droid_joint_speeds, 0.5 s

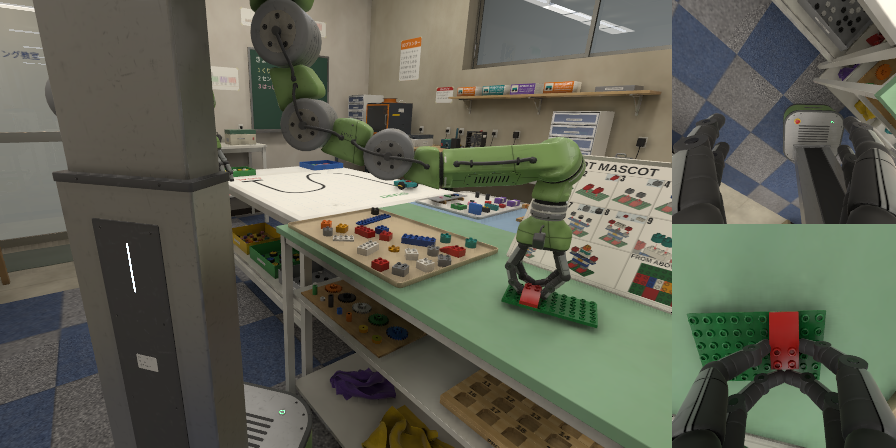R joints 87 16 44 35 141 117 -16, 111 -717 35, 0 -1 -100, 33 94 -1, 25, tips 18 -20 146, 18 21 146, -18 5 141, -18 -5 141. L joints 6 -45 93 69 69 -159 153, 396 229 157, 0 0 -100, 0 -100 0, 126, tips 18 74 147, 18 -74 147, -18 -74 147, -18 74 147. Torso joints 662. Base. Camera -630 -495 369, 92 25 -30, 27 -96 1

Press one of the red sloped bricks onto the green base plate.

[-0.05, -0.71, 0.44, 0.43, -0.14, 0.24, -0.10, 0.92, 0.000, 0.000, 0.000, 0.000, 0.000, 0.000, 0.000, 0.000, 0.000, 0.000, 0.000, 0.000, -0.01, 0.00, 0.00, 0.00, 0.00, 0.00, 0.01, 0.00, 0.000, 0.000, 0.000, 0.000, 0.000, 0.000, 0.000, 0.000, 0.000, 0.000, 0.000, 0.000, 0.000, 0.000, 0.000, 0.000]
